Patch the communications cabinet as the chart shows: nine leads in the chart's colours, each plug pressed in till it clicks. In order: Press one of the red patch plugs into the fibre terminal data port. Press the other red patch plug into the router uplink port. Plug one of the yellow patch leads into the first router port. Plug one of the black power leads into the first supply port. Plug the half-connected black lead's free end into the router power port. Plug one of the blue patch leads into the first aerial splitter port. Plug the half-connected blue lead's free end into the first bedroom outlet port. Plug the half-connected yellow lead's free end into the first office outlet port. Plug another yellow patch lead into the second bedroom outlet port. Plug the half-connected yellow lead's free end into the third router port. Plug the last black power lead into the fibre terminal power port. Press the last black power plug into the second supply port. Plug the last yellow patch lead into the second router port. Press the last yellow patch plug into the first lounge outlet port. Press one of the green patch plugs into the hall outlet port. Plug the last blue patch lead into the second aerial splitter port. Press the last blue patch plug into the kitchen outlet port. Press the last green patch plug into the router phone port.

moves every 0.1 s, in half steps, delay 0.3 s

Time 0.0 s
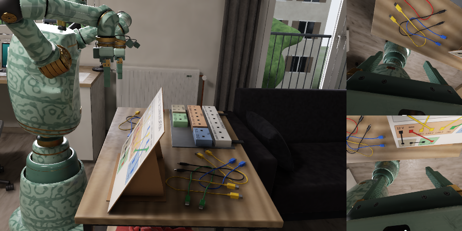C520 R444569519500600500520500402110e380506485 L441582603500600499520499402110e432524675

hold
B501504500
B503516500
R498498504 B505530500
B507542500
L498498507 B509551501
R500498503 B510554501
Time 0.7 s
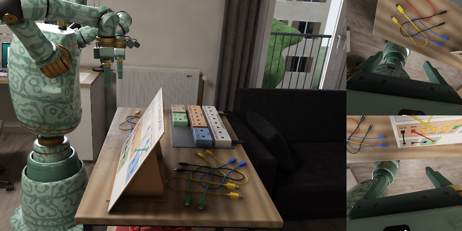C520 R444569525500600501520500402110e380506492 L441582609500600500520500402110e432524682

B509552500
B508546500
B506536500
B504523500
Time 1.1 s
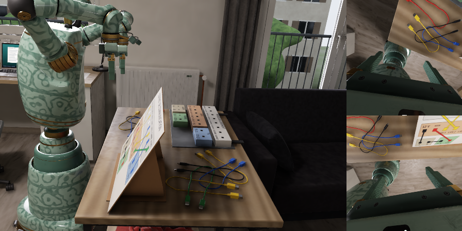C520 R443569550500600500520500402110e380506516 L440582633500600499520499402110e431524705

hold
hold
hold
hold
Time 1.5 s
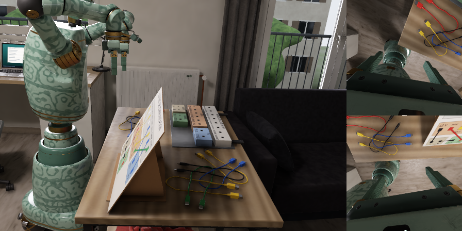C520 R443568561500600500520500402110e379506526 L439582644500600499520499402110e430524716

hold
hold
hold
hold
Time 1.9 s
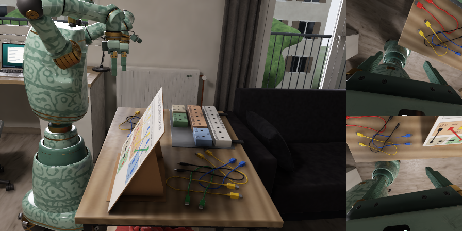C520 R443569560500600500520500402110e379506526 L439582644500600499520499402110e430524716

R501500502504504499500
R508504501510512496500
R518510500517522495500e503530473
R528516502527534495500e508548461
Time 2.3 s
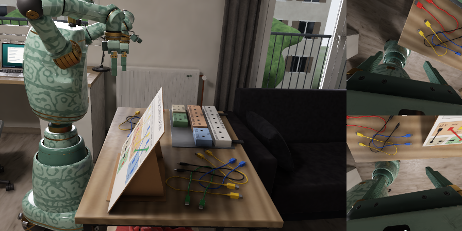C520 R443569560501600501519501402110e379506526 L439582644500600499520499402110e430524716

R538522504537542497500e509562455
R545530509543550500500e514576453
R554536516546554504500e524586452
R565540526552558510500e534596454
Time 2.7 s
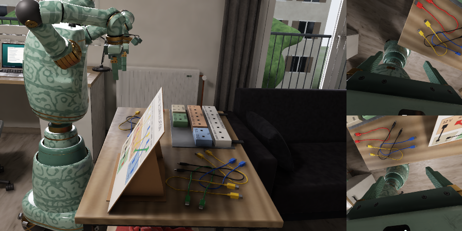C520 R449573561506598521495521402110e380516518 L439582644500600499520499402110e430524716

R571546536556558518500e549604462
R576552553555556526500e561606473
R579558572553554533500e580606488
R579560590548548540500e592594502
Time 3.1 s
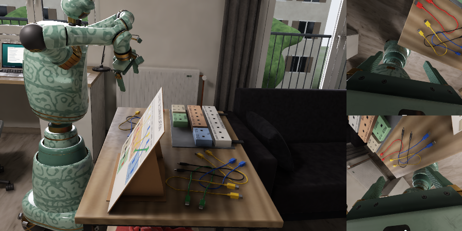C520 R463582566514584553453552429110e389537509 L439582644500600499520499402110e430524716

R574558605542540545500e601582518
R566556618534536548500e604570531
R556552624524530546500e606546545
R545546628516524542500e603528554
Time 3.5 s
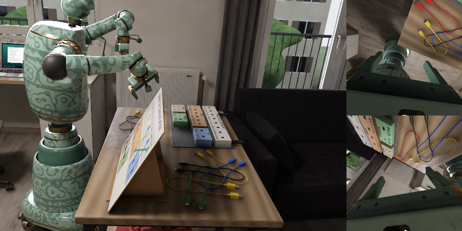C520 R480596586514565575418550472110e409558509 L440582644500600499520499402110e430524716

R536544623510522539500e595516560
R527540612503520534500e584504562
R519534598497516527500e572494561
R513530582494514521500e561486558
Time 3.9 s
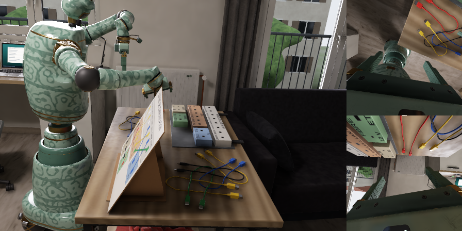C520 R491607613508558581402521495110e432566521 L440582644500600499520499402110e430524716

R511524565495512515500e548482549
R508518549494510511500e536484541
R505512533495506507500e525486531
R503504519497504503500e514490519
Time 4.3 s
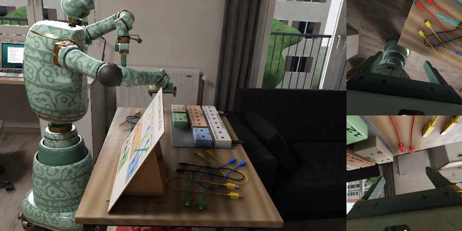C520 R495614632506562578400503505110e446564534 L440582644500600499520499402110e430524716

R500502506
R498500501
hold
hold
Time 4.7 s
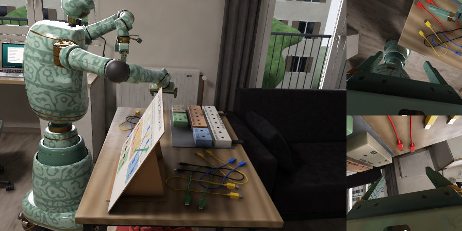C520 R496616637506564576400500508110e450562539 L440582644500600499520499402110e430524716

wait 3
R497498500
hold
hold
R500520500500502500460
R501540502501502502460
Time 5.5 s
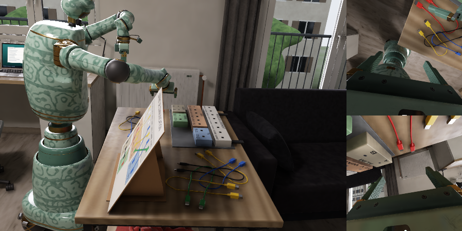C520 R495616637507564576400500508110e450562539 L440582644500600499520499402110e430524716

R501544502501500502460
R500538500500500500476
R497522500
hold
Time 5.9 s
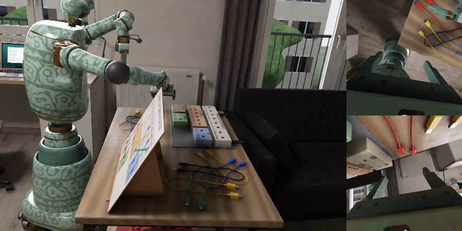C520 R495622637507564577400499509070e450566540 L440582644500600499520499402110e430524716

hold
hold
R498514504500500500468
R497530508
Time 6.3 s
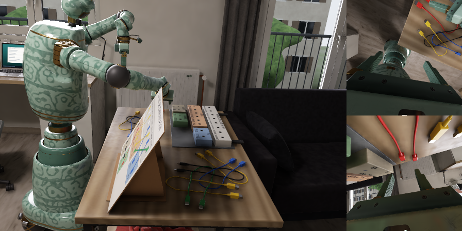C520 R495626637507564576400500509056e450568540 L440582644500600499520499402110e430524716

R496534511
R495534510
R498534504
R498534501
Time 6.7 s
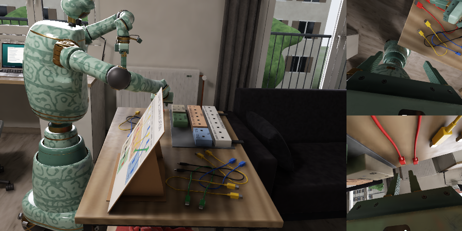C520 R495631639506564576400499509024e451571542 L440582644500600499520499402110e430524716

R498528501
R500522500
R499514498
R499514498
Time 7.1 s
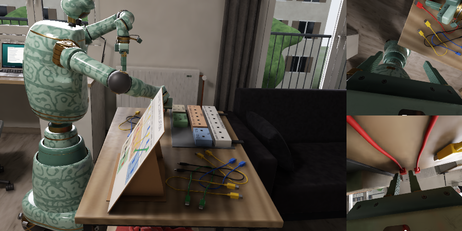C520 R495639639506564576400499509024e451575544 L440582644500600499520499402110e430524716

R499516498498500501476
hold
hold
hold
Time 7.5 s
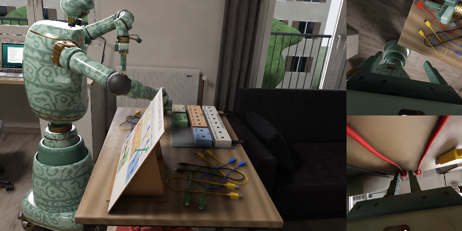C520 R495639639507563577400500509020e450576543 L439582644500600499520499402110e430524716

hold
hold
R497490500491494502500
R496466498486488502500
R496452498482480500500
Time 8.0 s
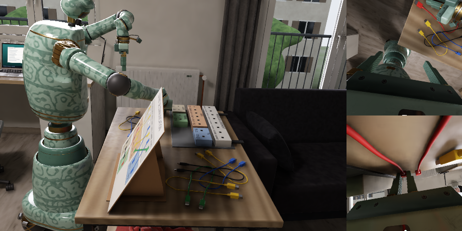C520 R495639639507563578400500509014e450577543 L439582644500600499520499402110e430524716

R492460497476474500500e523448523
R493468495475472498500e524450530
R496472493475474498500
R496470490476474497500
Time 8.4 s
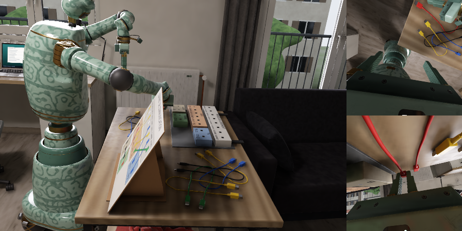C520 R494633639498571570400500498014e454567546 L439582644500600499520499402110e430524716

R498470489475472496500
R501472486475472493500
R501474483474472491500
R503474479475472490500
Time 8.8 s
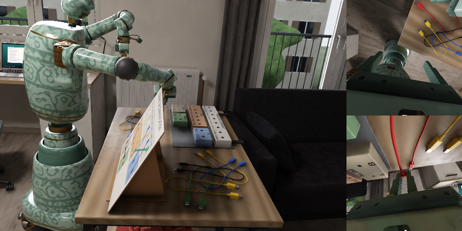C520 R494626637488583554402500478014e458559553 L440582644500600499520499402110e430524716

R507476475478474490500
R509480474478474490500
R510482472478474487500
R512484468478474484500
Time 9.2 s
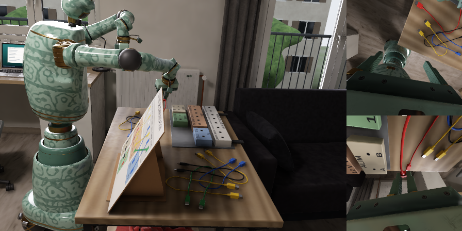C520 R495620632484593535409500458014e460552558 L440582644500600499520499402110e430524716

R514488467478472484500
R514490467480474486500
R515492468481474485500
R516490467483472480500
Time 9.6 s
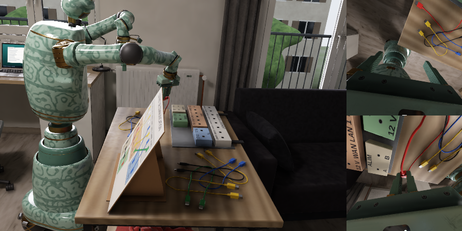C520 R497616626489598516420501440014e460547561 L440582644500600499520499402110e430524716

R516492467483474480500
R516494467483476480500
R516494467484474479500
R519494467487474479500
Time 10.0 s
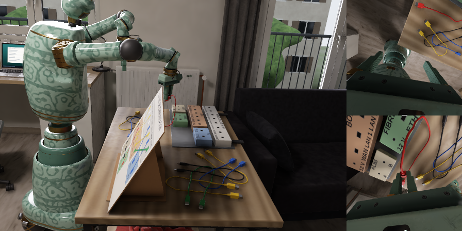C520 R501614618500600501434501425014e459544560 L440582644500600499520499402110e430524716

R519496467489474478500
R518496469489474478500
R518496469490474477500
R519496470492474475500
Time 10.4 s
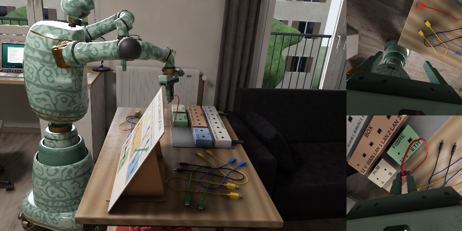C520 R505613611516598491450500413014e457544555 L440582644500600499520499402110e430524716

R519498470492474475500
R519498473492474475500
R519500473495474476500
R517506474496474474500
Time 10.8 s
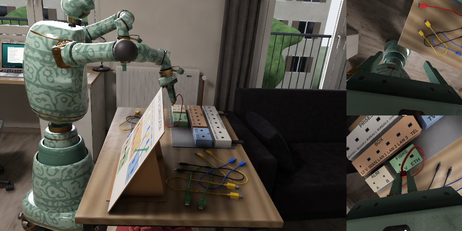C520 R510613604536593490470501405014e454545547 L440582644500600499520499402110e430524716

R516512476499476474500e476520460
R514522480500476476500
R512530484500478479500
R506536489499488487500
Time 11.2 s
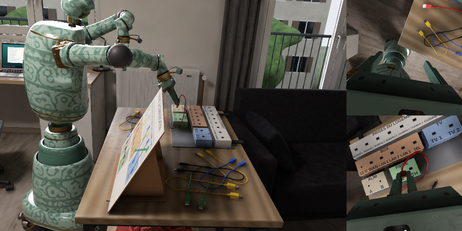C520 R514614598554584495490500401014e449550539 L440582644500600499520499402110e430524716

R502534496
R500522500
hold
hold
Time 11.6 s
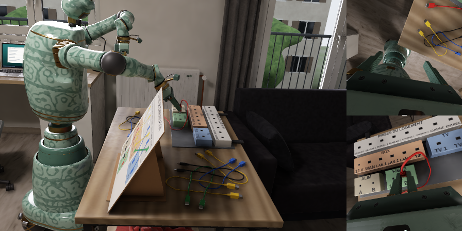C520 R516621595564577502503501400014e447556535 L440582644500600499520499402110e430524716

hold
R500504494497498500500
R504510489496498498500
R502510490
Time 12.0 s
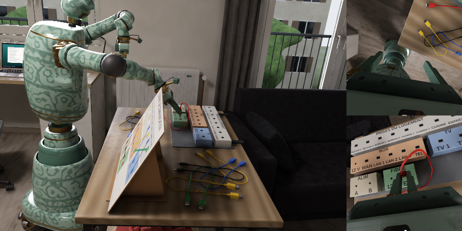C520 R516623595564577502502501400014e447556535 L440582644500600499520499402110e430524716

R500508497
R498506501
R498508501
R500510500
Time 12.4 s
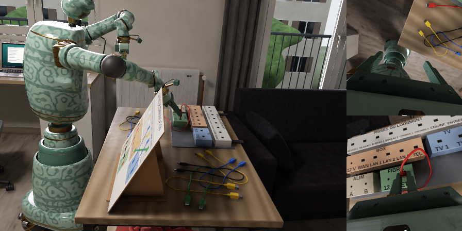C520 R517625593564577501503499400014e447557534 L440582644500600499520499402110e430524716

R500510500
R500508500
hold
R500506500
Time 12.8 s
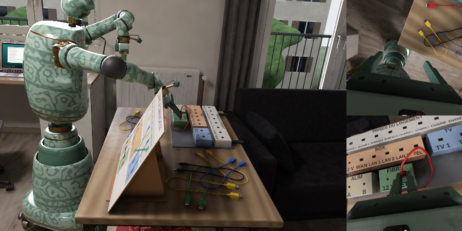C520 R517627594565576501503499400014e447558535 L439582644500600499520499402110e430524716

hold
hold
R500510500
R500520500
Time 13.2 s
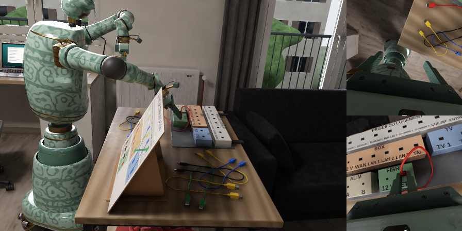C520 R517627594565576501503499400014e447558535 L439582644500600499520499402110e430524716

R503524500
R503524500
R503518500
R503516500
R502510499500500503500
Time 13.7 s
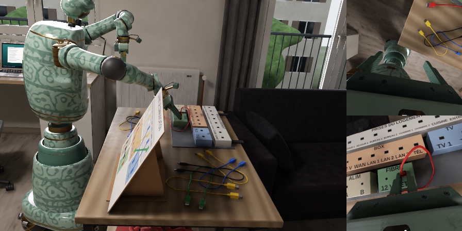C520 R517629594565576501503499400014e447560535 L439582644500600499520499402110e430524716

R499504498
R497498500
R496494501
hold
hold
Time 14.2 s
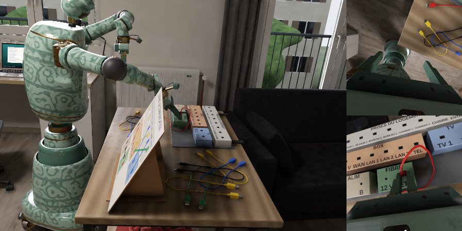C520 R517629594565576501503498400014e447559535 L440582644500600499520499402110e430524716

R496496501
R496498501500500500510
hold
hold
hold
